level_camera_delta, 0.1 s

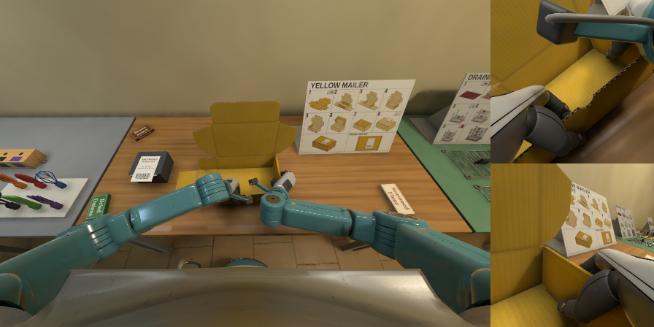R 130 569 331, -13 80 58, 85 -21 48, 7, tips 16 31 124, 21 58 125, 4 49 127. L -31 574 237, 17 96 -23, -3 -23 -97, 0, tips 17 -37 124, 21 -51 124, 5 -51 123. Base. Head 0 55. Camera 593, 0 82 58, 100 0 0

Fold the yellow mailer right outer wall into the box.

R500499514500500500493t498508498i500498499m500498499 L496512496496500501500t499490496i499505498m500501500 B500500500
